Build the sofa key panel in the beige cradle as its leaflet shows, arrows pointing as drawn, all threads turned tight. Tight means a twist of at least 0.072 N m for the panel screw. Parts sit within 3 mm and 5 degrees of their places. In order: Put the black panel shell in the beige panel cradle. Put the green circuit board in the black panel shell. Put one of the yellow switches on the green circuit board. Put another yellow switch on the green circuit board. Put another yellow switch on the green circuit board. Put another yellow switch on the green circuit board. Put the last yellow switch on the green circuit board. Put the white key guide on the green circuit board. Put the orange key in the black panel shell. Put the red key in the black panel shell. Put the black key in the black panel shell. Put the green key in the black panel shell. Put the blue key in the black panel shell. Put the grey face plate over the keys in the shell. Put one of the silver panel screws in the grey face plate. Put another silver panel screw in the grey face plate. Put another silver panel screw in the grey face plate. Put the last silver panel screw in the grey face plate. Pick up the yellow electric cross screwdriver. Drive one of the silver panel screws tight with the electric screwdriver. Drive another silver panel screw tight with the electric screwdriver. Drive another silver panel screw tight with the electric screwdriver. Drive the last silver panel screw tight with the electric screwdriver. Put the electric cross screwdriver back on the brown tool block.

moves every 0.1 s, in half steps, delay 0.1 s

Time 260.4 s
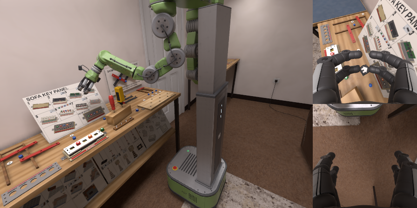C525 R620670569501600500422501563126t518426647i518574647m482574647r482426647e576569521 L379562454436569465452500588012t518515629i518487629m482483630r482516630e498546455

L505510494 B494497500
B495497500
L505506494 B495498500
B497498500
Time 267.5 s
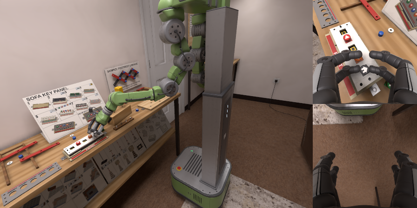C525 R628678568501600500422501563126t518426647i518574647m482574647r482426647e584577520 L394613417431568475465500594012t518515629i518487629m482483630r482516630e519566446

L505504494t500501500i500498500m500502499r500498499
Lt500504501i500495501m500499500r500502500
Lt500505501i500493502m500496501r500504501
hold
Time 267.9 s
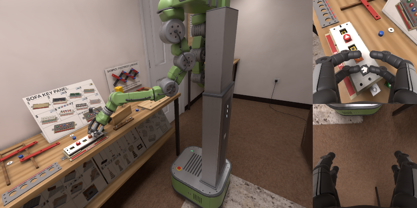C525 R628678568501600500422501563126t518426647i518574647m482574647r482426647e584577520 L394613417431568475465500594019t518518630i518483630m482482630r482518630e519566446

Lr500503500
hold
Li500499500
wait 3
L504488495
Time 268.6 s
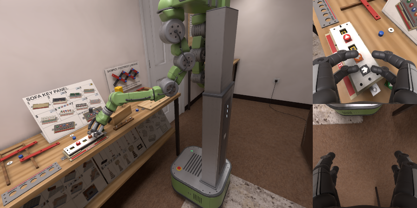C525 R628678568501600500422501563126t518426647i518574647m482574647r482426647e584577520 L394613417431568475465500594025t518520630i518480631m482480631r482521630e519566446

L504472495t500503500i500497500m500497500r500502500
L498458499501488498500t500508501i500492500m500492500r500507500
L491452505502474496500t500507500
L482436514503458495500
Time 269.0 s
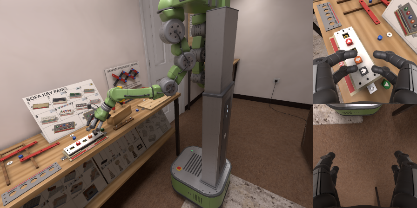C525 R628678567501600500422501563126t518426647i518574647m482574647r482426647e584577520 L393604418434569469457500590036t518526631i518474631m482474631r482526630e517565446

L480424519503448495500i500498500
L487414523504440495500
L500412524505438494500
L514412526505438494500
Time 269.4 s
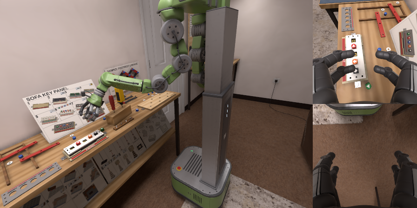C525 R628678568501600500422501563126t518426647i518574647m482574647r482426647e584577520 L390587422454572448425500566040t518528630i518472631m482472631r482528630e502557449

L527416528504438495500
L539434529504442495500
L546452528506448492500
L549476523505456489500
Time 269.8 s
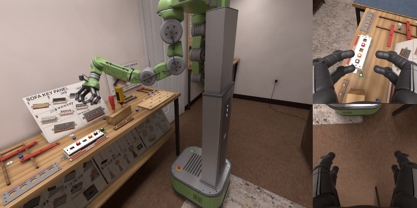C525 R628678568501600500422501563126t518426647i518574647m482574647r482426647e584577520 L395569429479574436404498530040t518528630i518472631m482472631r482528630e489545453

L550490517502464490500
L546502510502478490500
L540508505502490492500
L533520500500496491500
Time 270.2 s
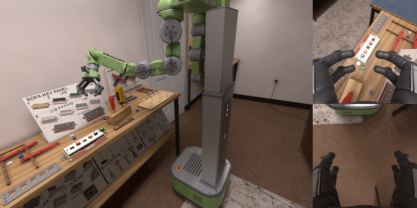C525 R628678568501600500422501563126t518426647i518574647m482574647r482426647e584577520 L400561433491576435401499512040t518528630i518472631m482472631r482528630e486537455

hold
L523528493
hold
B500501500
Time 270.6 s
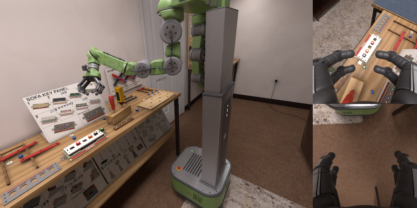C525 R628678568501600500422501563126t518426647i518574647m482574647r482426647e584577520 L401561434493576435401500512040t518528630i518472631m482472631r482528630e486537456

B498507500
B495518500
L521528488 B492532501
B490543502
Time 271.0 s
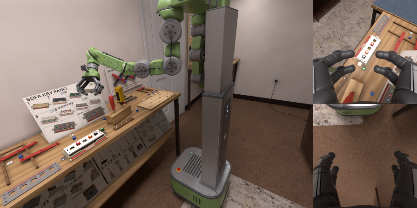C525 R626679562500600499422501563126t518426647i518574647m482574647r482426647e581577513 L399560429492575434401500512040t518528630i518472631m482472631r482528630e483537449

B488551502
B486555501
L519532491 B486556501
B487552501
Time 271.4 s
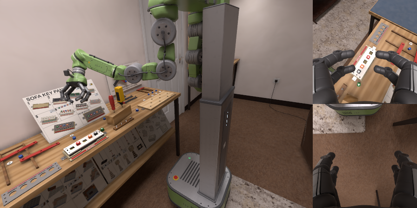C525 R615677539501600500422501562126t518426647i518574647m482574647r482426647e571577492 L388562404493576435401500511040t518528630i518472631m482472631r482528630e473537427

B489545501
L526522501 B492535501
B495523501
L523520502 B497511501
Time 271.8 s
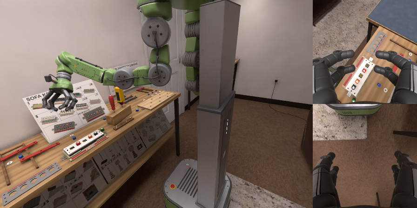C525 R607677525501600500422500562126t518426647i518574647m482574647r482426647e564577477 L381562388493576435401501511040t518528630i518472631m482472631r482528630e466537412

hold
hold
L526518497
hold
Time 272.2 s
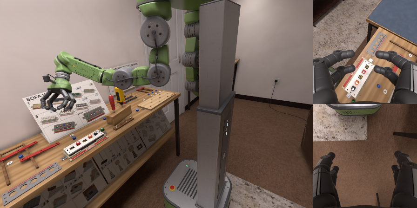C525 R608678525501600500422501562126t518426647i518574647m482574647r482426647e564577477 L382561389493576435401500511040t518528630i518472631m482472631r482528630e466537412

hold
hold
L519528491
hold
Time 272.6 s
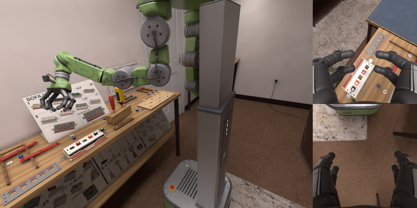C525 R607678524501600500422501562126t518426647i518574647m482574647r482426647e564577477 L381561388493576435401500511040t518528630i518472631m482472631r482528630e466537411

hold
L526524468502482496500
L529524438505462498500
R504502495 L526522415506446501500
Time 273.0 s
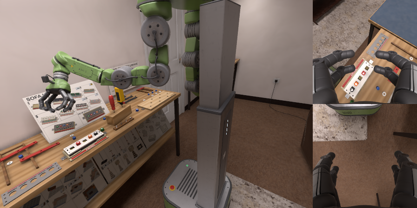C525 R608678525500600500422501562126t518426647i518574647m482574647r482426647e564577477 L383562383502577436400500497040t518528630i518472631m482472631r482528630e463535409

L524516405507438503500
L522508402507434508500
L522500402506434511500e403436461
L520496406505434513500e406438456
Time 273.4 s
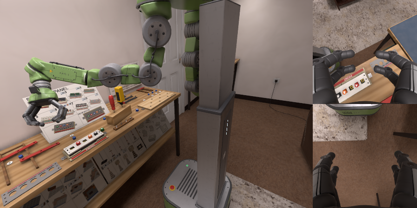C525 R607678524501600500422501562126t518426647i518574647m482574647r482426647e564576477 L386568364530579447413500452040t518528630i518472631m482472631r482528630e452527398

L517494411505434518500e407442452
Re500504487 L518506429504436520500e417458457
Re503498488 L513512453503436521500e428466466
L509512500501436522500e436466486
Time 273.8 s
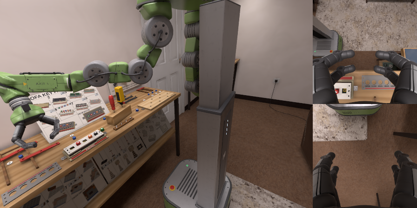C525 R607678524501600500422501562126t518426647i518574647m482574647r482426647e563577477 L392578350548583470446500416040t518528630i518472631m482472631r482528630e444524384

L505506542500436524500e447468509
L501496569500436524500e457476522
L493482576499434526500e464484525
Re502500490 L490476579497434525500e473488529
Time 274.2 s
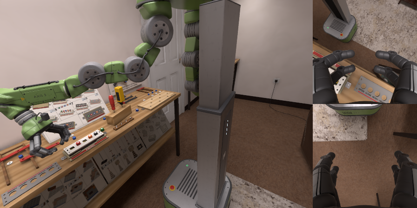C525 R607678524501600500422501562126t518426647i518574647m482574647r482426647e564576477 L396591364553585496492500400040t518528630i518472631m482472631r482528630e444525383

L487472580496434527500e482500534
Re502498490 L485470579496434527500e492512536
L486470582497434525500e500528538
L490472583496434522500e506540540
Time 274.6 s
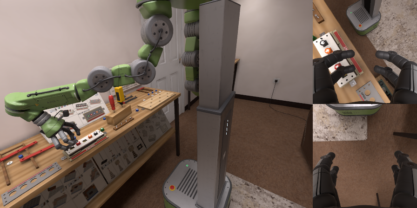C525 R607678524501600500422501562126t518426647i518574647m482574647r482426647e564576477 L398598384545587519540500408040t518528630i518472631m482472631r482528630e451532387

L493478585495432520500e511550543
Re501500487 L497486587494432517500e515564544
Re502496490 L504500586496434514500e516582545
L514512588497434507500
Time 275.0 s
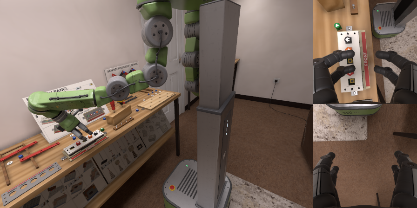C525 R607678524501600500422501562126t518426647i518574647m482574647r482426647e564576477 L399604404528590534579499439040t518528630i518472631m482472631r482528630e465548394

L514512588495434506500
L514514588496434505500
L516520585496436503500
L513516572497446501500
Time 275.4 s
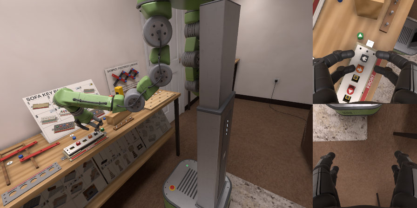C525 R607678524501600500422501562126t518426647i518574647m482574647r482426647e564576477 L400608424507592539598500482040t518528630i518472631m482472631r482528630e478565401

L510514560497456501500
R505502498 L508512550497470501500
L507512545500484500500
L507510536
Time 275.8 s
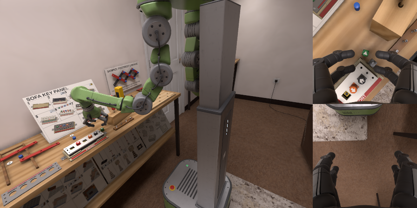C525 R608678525501600500422501562126t518426647i518574647m482574647r482426647e564576477 L401610437498593537600500505040t518528630i518472631m482472631r482528630e484570405

L507508528500498500500
L505506513
hold
hold
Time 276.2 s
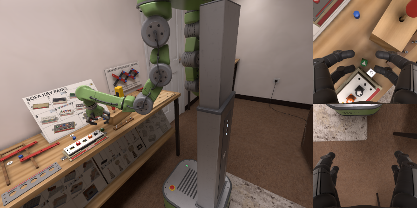C525 R607678525501600500422501562126t518426647i518574647m482574647r482426647e564576477 L401611442497593537600500506040t518528630i518472631m482472631r482528630e485570407

hold
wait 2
L503500495
hold
hold
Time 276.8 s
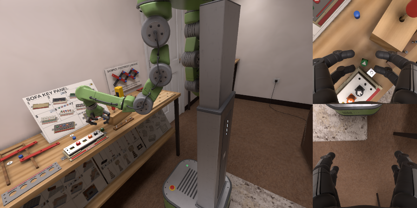C525 R607678524501600500422501562126t518426647i518574647m482574647r482426647e564576477 L401611441497593537600500506040t518528630i518472631m482472631r482528630e484570407

hold
L504518495500508500500t500494500i500505500m500505500r500495500
L505536498500516500500
L505540498501516498500i500505500m500505500r500495500
L504536497500510500500t500500499i500502499m500502499r500499499
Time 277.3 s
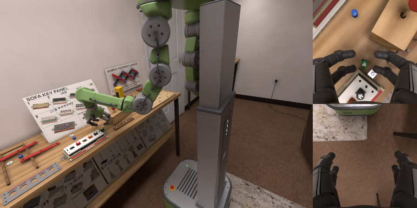C525 R608678524501600500422501562126t518426647i518574647m482574647r482426647e564576477 L401616442501593537600500499031t518523630i518476631m482475631r482524630e483570407

L504528495t500500499i500503498m500503498r500498498
L507522494t500500501i500501500m500501500r500499500
L505514494t500501500i500503499m500503499r500497500
Lt500499501i500500501m500500501r500500501
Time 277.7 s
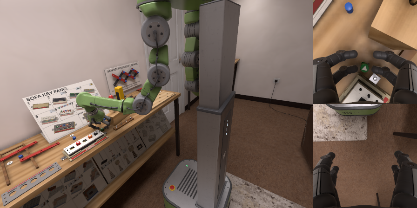C525 R607678524501600500422501562126t518426647i518574647m482574647r482426647e564576477 L401621442501593537600500496028t518523630i518478630m482478630r482522629e484571407

Lt500498500i500502500m500502500r500498500
Lt500499500i500499501m500499501r500501501
Lt500495500i500504501m500504501r500496501
L504502495i500504500m500505500
Li500505500m500505500r500495500
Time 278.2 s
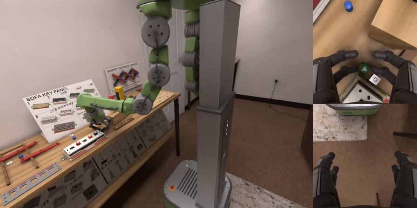C525 R607678524501600500422501562126t518426647i518574647m482574647r482426647e564576477 L401622442501593537600500496026t518521630i518479630m482479631r482521630e484571407

Lt500497500i500504500m500504500r500496500
Lt500501500i500502499m500502499r500498499
Lt500500499i500502498m500503498r500497498
Lt500499499i500503498m500505498r500495498
Li500503499
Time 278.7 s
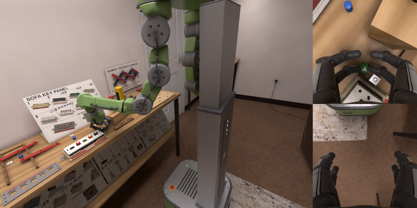C525 R607678524501600500422501562126t518426647i518574647m482574647r482426647e564576477 L401622442501593537600500496014t518517630i518486629m482484630r482517630e484571407

hold
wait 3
L503488495
L503474495
L502458490
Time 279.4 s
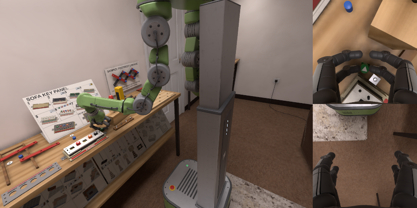C525 R607678524501600500422501562126t518426647i518574647m482574647r482426647e564576477 L401620442501593537600500496012t518516630i518488629m482484631r482516631e484571407

L500450485501502498500
L490450460501512498500
L477456432500520500500
L466472407500524500500
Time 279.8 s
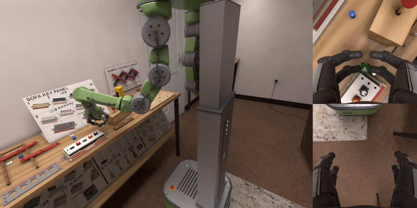C525 R608678525500600500422501562126t518426647i518574647m482574647r482426647e564576477 L399609437503593537600500491012t518516630i518488629m482484631r482516631e478567405

L461486395500528500500
L461494394498528499500
L468498399498526499500
L473502410498524499500
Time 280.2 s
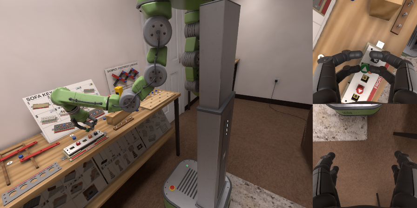C525 R607678524501600500422501562126t518426647i518574647m482574647r482426647e564576477 L390607417510593536596500472012t518516630i518488629m482484631r482516631e465559397

L479506422498522499500
L485506433498518499500
L489506444499514502500
L495504458499510502500
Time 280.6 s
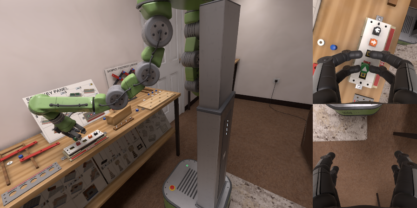C525 R607678524501600500422501562126t518426647i518574647m482574647r482426647e564576477 L383608402516592535591500458012t518516630i518488629m482484631r482516631e455551391

L503500470
L506498483
L511498490
hold
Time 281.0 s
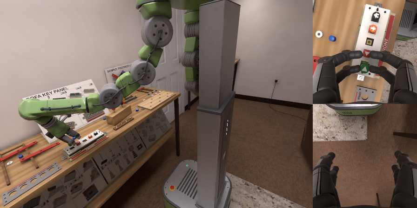C525 R607678524501600500422501562126t518426647i518574647m482574647r482426647e564576477 L381609397517592534590500456012t518516630i518488629m482484631r482516631e453549389

L513496495
hold
hold
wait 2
L516494499
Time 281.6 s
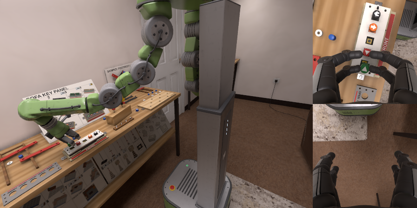C525 R607678524501600500422501562126t518426647i518574647m482574647r482426647e564576477 L381609396516593534590500456012t518516630i518488629m482484631r482516631e453549389

hold
hold
hold
L513510500499502497500
L512522503499504497500
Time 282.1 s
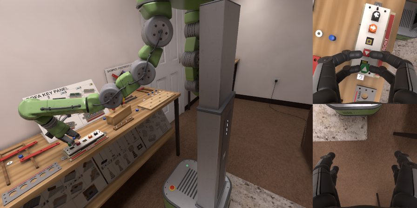C525 R607678524501600500422501562126t518426647i518574647m482574647r482426647e564576477 L381609396516593534590500456012t518516630i518488629m482484631r482516631e452549389

L512518503
L513510500
L517504497
L517504497
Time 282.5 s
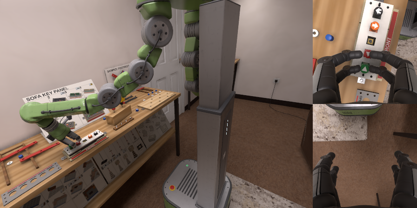C525 R607678524501600500422501562126t518426647i518574647m482574647r482426647e564576477 L380614397518592534589499455012t518516630i518488629m482484631r482516631e451550389

L517504497
L514504498
hold
hold
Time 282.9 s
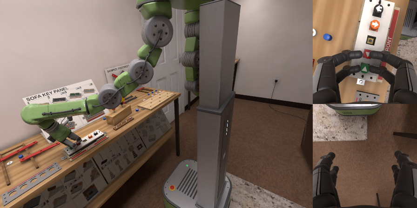C525 R607678524501600500422501562126t518426647i518574647m482574647r482426647e564576477 L380616397518592534589499455012t518516630i518488629m482484631r482516631e451550389

Lt500501500i500498501m500502499r500498499
Lt500503501i500494502m500498500r500501500
Lt500505501i500492502m500496500r500504500
Lm500496500
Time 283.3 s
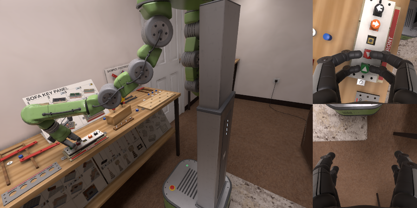C525 R607678524501600500422501562126t518426647i518574647m482574647r482426647e564576477 L380616397518593534589499455016t518517630i518485630m482483631r482517631e451550389

Lr500504500
Lr500501500
hold
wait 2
L517480497
